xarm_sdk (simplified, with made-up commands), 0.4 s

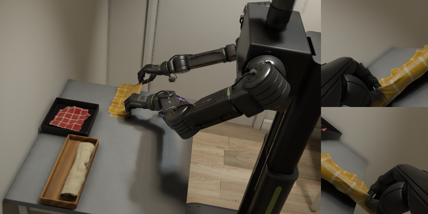R 472 -375 45, 42 5 -90, 91 -6 42, 0, tips 14 36 102, 18 47 105, 3 48 104, -11 44 102, -23 45 92. L 484 -186 45, 39 -22 -89, -90 12 -42, 0, tips 13 -40 102, 17 -50 105, 4 -47 104, -10 -43 102, -23 -45 92. Base. Camera 286 1093 1111, 5 -78 -63, -98 -15 11
right.set_servo_cartesian([472.0, -375.1, 45.4, 155.0, -4.2, 88.4])
right.set_gripper_position(0)
right.move_thumb(14.2, 36.2, 102.4)
right.move_index(18.5, 47.3, 104.7)
right.move_middle(3.5, 47.7, 104.4)
right.move_ring(-10.6, 43.6, 102.1)
right.move_little(-22.7, 45.5, 92.1)
left.set_servo_cartesian([484.0, -185.9, 44.7, -154.8, -8.9, -101.8])
left.set_gripper_position(0)
left.move_thumb(13.5, -39.7, 101.8)
left.move_index(17.3, -50.1, 105.4)
left.move_middle(3.6, -47.0, 104.4)
left.move_ring(-10.2, -43.3, 101.6)
left.move_little(-22.6, -45.4, 91.9)
base.move(0.0, 0.0, 0.0)

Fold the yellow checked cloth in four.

right.set_servo_cartesian([447.6, -375.9, 26.9, 150.6, -3.8, 88.4])
right.move_thumb(15.2, 50.3, 95.6)
right.move_index(17.3, 37.4, 100.7)
right.move_middle(4.1, 45.0, 102.8)
right.move_ring(-10.6, 44.4, 102.1)
right.move_little(-22.6, 45.5, 92.1)
left.set_servo_cartesian([459.5, -185.3, 26.5, -150.3, -8.5, -102.4])
left.move_thumb(15.3, -51.3, 96.4)
left.move_index(17.4, -39.0, 101.2)
left.move_middle(3.8, -42.6, 102.3)
left.move_ring(-10.2, -43.2, 101.6)
left.move_little(-22.7, -45.3, 91.9)
